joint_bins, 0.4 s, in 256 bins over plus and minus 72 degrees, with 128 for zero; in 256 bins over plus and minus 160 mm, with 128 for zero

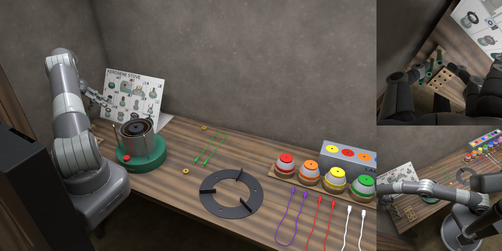R joints -56 66 0 45 -23 81 81, 483 621 961, 0 0 -100, 66 -75 0, 41, tips 0 -35 176, 30 124 157, 0 30 177, -30 124 158. Torso joints 834. Base. Camera -260 -678 1764, 64 50 -58, 57 -82 -8

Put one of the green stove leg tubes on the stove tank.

128 128 128 128 128 128 128 71 128 128 128 128 128 127 128 133 130 128 129 127 128 128 128 128
